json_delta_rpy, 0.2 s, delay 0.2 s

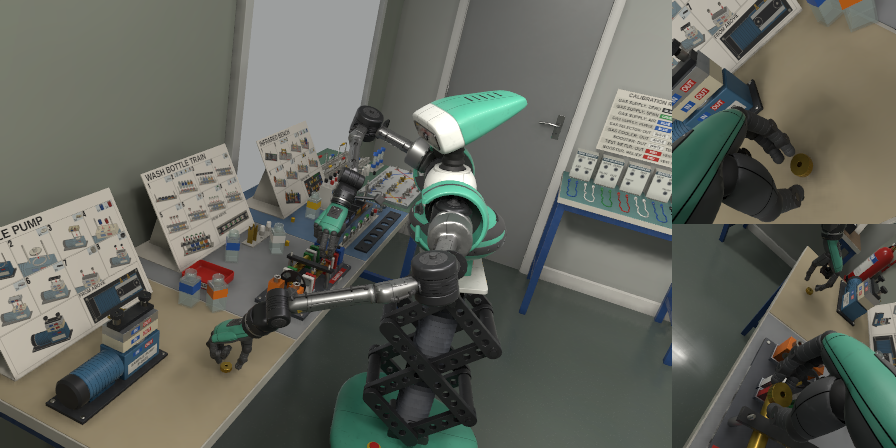R 343 134 140, 1 0 -100, 27 96 0, 18, tips 15 30 124, 24 62 125, 6 64 125, -10 43 56, -22 41 51. L 496 555 41, 1 0 -100, -96 27 -1, 31, tips 15 -24 125, 24 -69 126, 7 -69 126, -10 -40 66, -21 -39 59. Base. Camera 256 1543 882, 5 -91 -42, -98 -14 17

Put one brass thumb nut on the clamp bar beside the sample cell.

{"right": {"grip": 0.03}, "left": {"position": {"x": 2.9, "y": -3.6, "z": -1.9}}}
